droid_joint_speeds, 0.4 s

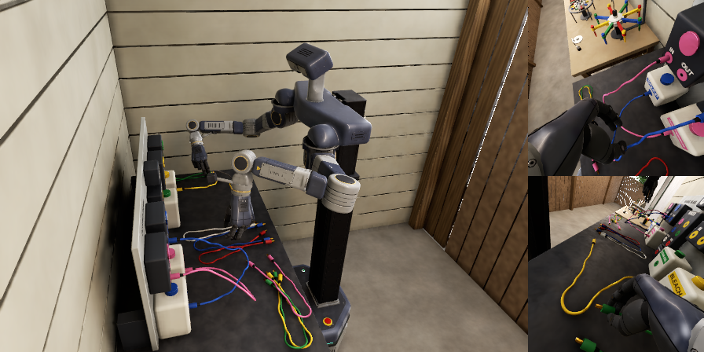R joints 63 60 -69 59 93 -103 -87, 435 -359 70, -18 6 -98, 8 100 5, 8, tips 14 34 124, 24 57 126, 5 57 125, -10 41 57, -22 41 52. L joints 75 98 -79 105 83 -98 134, 444 363 257, 29 -36 -89, 12 -90 41, 24, tips 15 -27 124, 24 -66 125, 6 -66 125, -10 -40 66, -21 -39 59. Torso joints 604. Base. Camera 583 1299 1014, -23 -83 -51, -97 25 2

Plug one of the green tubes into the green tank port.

[0.04, -0.01, 0.02, 0.10, -0.02, 0.05, 0.17, 1.00, 0.000, 0.000, 0.000, 0.000, 0.000, 0.000, 0.000, 0.000, 0.000, -0.002, 0.003, -0.002, 0.000, 0.000, 0.000, 0.00, 0.00, 0.00, 0.00, 0.00, 0.00, 0.00, 0.75, 0.000, 0.000, 0.000, 0.000, 0.000, 0.000, 0.000, 0.000, 0.000, 0.000, 0.000, 0.000, 0.000, 0.000, 0.000, 0.000, 0.000, 0.000, 0.000]
